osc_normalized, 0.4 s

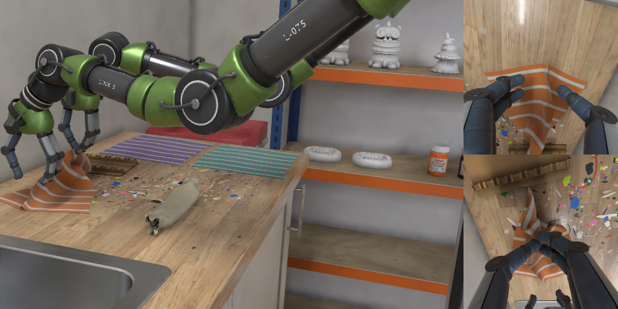R 766 -82 1004, 5 1 -100, -100 -1 -5, 0, tips 0 -8 146, 12 3 148, -12 4 147. L 768 82 984, 2 0 -100, 100 8 2, 46, tips 0 32 146, 12 -31 147, -12 -31 147. Base. Camera 86 950 1330, 28 -92 -27, -95 -30 5

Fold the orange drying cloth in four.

[-0.013, -0.016, -0.060, -0.010, 0.027, 0.000, 1.00, 0.000, 0.000, 0.000, 0.000, 0.000, 0.000, 0.000, 0.000, 0.000, -0.004, -0.039, -0.084, -0.004, 0.029, 0.017, 0.27, 0.000, 0.000, 0.000, 0.000, 0.000, 0.000, 0.000, 0.000, 0.000, 0.000, 0.000, 0.000]
